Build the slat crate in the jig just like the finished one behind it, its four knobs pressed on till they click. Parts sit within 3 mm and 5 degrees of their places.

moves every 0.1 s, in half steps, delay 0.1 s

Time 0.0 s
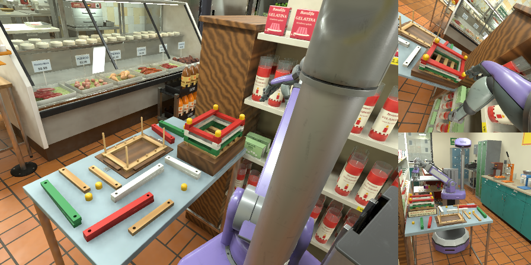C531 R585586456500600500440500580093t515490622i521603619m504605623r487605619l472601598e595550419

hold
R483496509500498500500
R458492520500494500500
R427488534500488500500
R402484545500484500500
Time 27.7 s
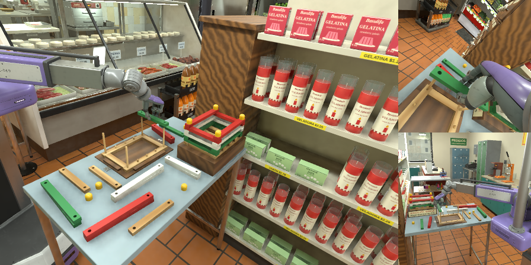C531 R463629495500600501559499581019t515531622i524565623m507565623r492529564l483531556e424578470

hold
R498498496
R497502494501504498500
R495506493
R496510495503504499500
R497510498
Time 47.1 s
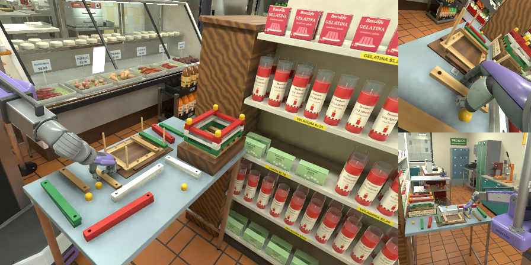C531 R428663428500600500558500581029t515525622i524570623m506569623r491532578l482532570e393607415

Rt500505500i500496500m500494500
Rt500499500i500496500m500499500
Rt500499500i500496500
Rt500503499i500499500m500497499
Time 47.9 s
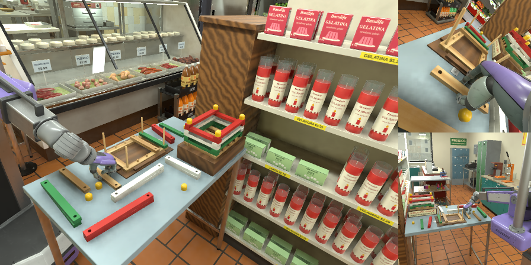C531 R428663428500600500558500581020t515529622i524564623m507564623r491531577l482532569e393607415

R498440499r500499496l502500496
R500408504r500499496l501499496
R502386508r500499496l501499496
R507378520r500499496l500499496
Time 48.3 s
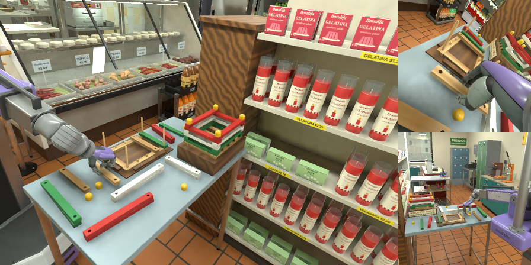C531 R428654428500600500559500581019t515529622i524564623m506563623r492530572l484531563e393599415

R512382535
R524396558r500499496l500500498
R532414576
R542440596r500500496l500501499
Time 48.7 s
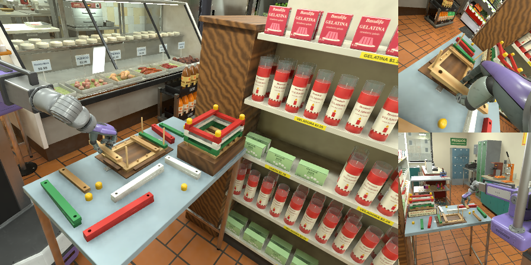C531 R431632434500600500559500581019t515529622i524564623m506563623r492529569l483530559e395581420

R545464607501502498500
R547490610
R547512610t501517494r500500497l501500500
R543542601
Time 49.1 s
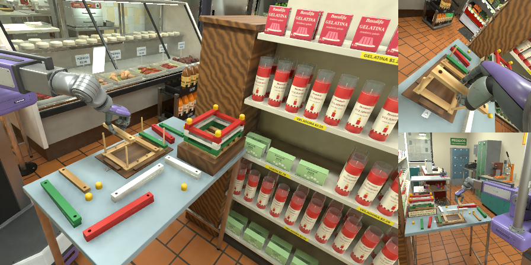C531 R439624453500600500559500581019t515529622i524564623m506563623r492529566l483531557e401574436

R538568587
R525588561
R516596540
R506586517
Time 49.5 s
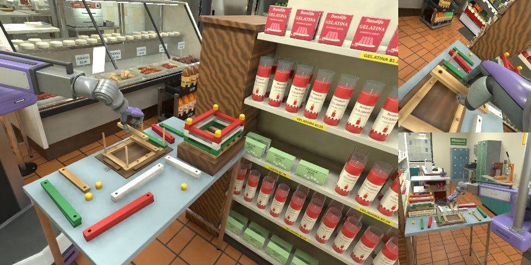C531 R447635471500600500559500581019t515529622i524564623m506563623r492528565l483531556e408583450

R501570505501502498500
R498548499
R498532499
R498516499
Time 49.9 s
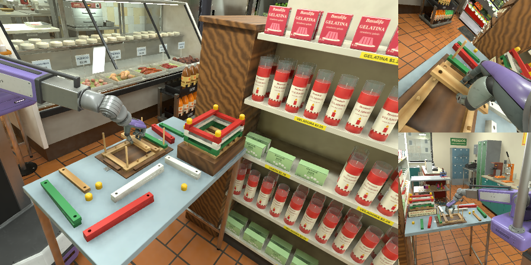C531 R448649473500600500560500580019t515529622i524564623m506563623r492528565l483531556e409595452

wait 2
R497498498
hold
R498500499500498500500
R498504499498494499500
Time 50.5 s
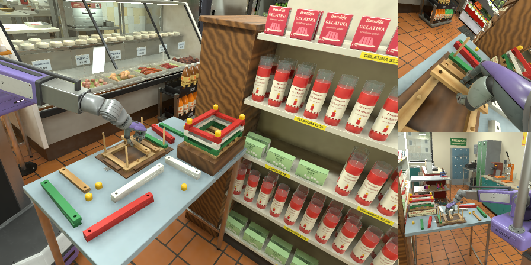C531 R448652473501600500560499580019t515529622i524564623m506563623r492528565l483531556e409598452

R498508499498494499500
R498510499
R498510499
R498510499
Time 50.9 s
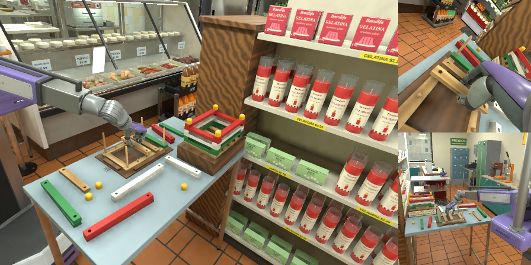C531 R448653473501600500557500582019t515529622i524564623m506563623r492528565l483531556e410599452

R497510498
R498510499
R498510499
R498508499t500517494
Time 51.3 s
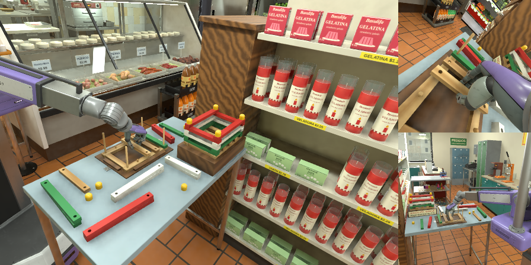C531 R448656473501600500557500582019t515529622i524564623m506563623r492528565l483531556e410601452

R497506498
hold
R498500499
hold
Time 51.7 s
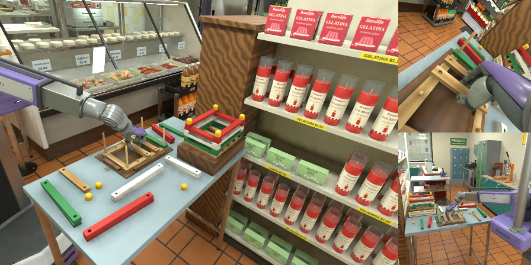C531 R448658473501600500557500582019t515529622i524564623m506563624r492528565l483531556e410602452

hold
Rt500509498i499496499m500495498r500500499
R498500499t499500500i500499500m500501500r500499500l499500500
Rt500499500i500501500r499500500l499500500
Rr500500499l501500500
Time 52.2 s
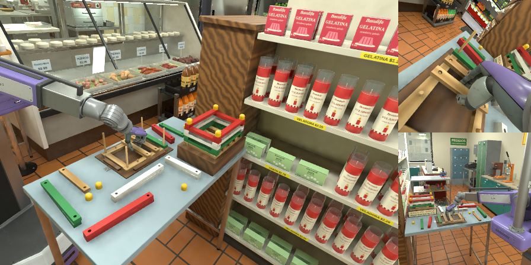C531 R448658473501600500557500582021t514528622i524564623m506564624r492528565l483531556e410602452

Rt500500499i500501500m500501500r500501500l501500500
Rt500499500i500502500
Rt500496500i500505500m500505500l500500501
R497494498t500495500i500506500m500507499r500500503l500500506
R497468498t500497500i500504500l500499507
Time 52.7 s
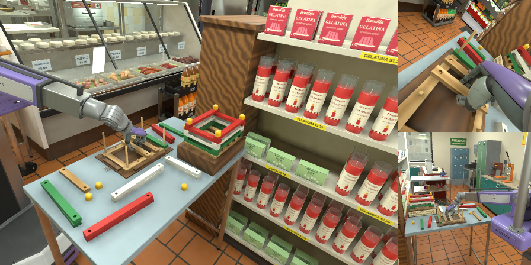C531 R448658473501600500557500582026t514526622i524567623m506566624r492529565l483531556e410602452

R497438498r499502508l499501507
R494406494l500501505
R486392488t501501500r499502506
R465402464m500499500r500501503l500501502
